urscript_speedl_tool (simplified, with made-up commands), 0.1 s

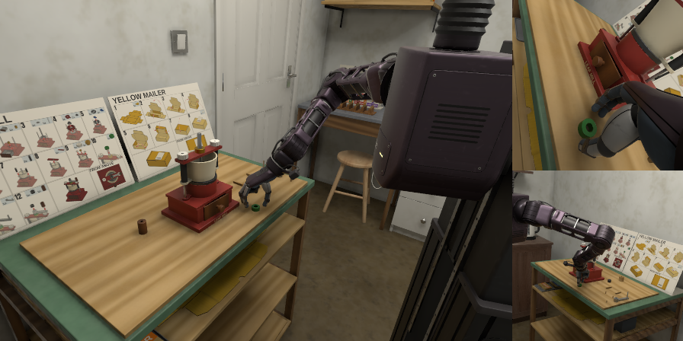R 21 488 790, -3 100 -1, -99 -3 -11, 42, tips 13 11 105, 20 66 105, 5 66 105, -8 34 55, -18 32 50. Base. Camera 523, 2 43 90, 100 -5 0

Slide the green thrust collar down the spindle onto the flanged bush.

speedl(in_tool([0.000, -0.007, 0.019, 0.00, 0.00, 0.00]), a=5)
rq_move(148)
set_thumb([0.000, 0.012, 0.000])
set_index([0.000, -0.019, 0.000])
set_middle([0.000, -0.019, 0.000])
set_ring([0.000, 0.000, 0.000])
set_little([0.000, 0.000, 0.000])
set_base([0.000, 0.000, 0.00])
